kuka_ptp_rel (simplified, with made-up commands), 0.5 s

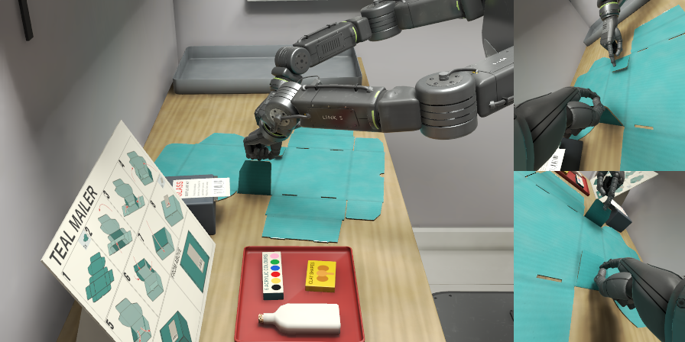R joints 69 31 -82 72 84 -46 -18, 616 -87 16, 0 0 -100, 59 81 0, 0, tips 28 66 80, 24 97 100, 4 34 54, -8 32 49, -19 31 46. L joints 81 42 -92 73 105 -47 -33, 623 178 74, 0 0 -100, -56 83 0, 0, tips 28 -65 80, 24 -92 102, 4 -34 54, -8 -31 50, -19 -31 45. Torso joints 680. Camera 570 1424 719, 5 -88 -46, -100 -5 -3

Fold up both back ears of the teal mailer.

R: PTP_REL {A1 3.91, A2 5.85, A3 2.86, A4 5.36, A5 3.01, A6 -5.92, A7 -0.41}
R: SET_index({index_x -0.6, index_y -6.0, index_z 2.7})
L: PTP_REL {A1 3.63, A2 21.33, A3 -4.23, A4 31.57, A5 -10.12, A6 4.05, A7 16.92}
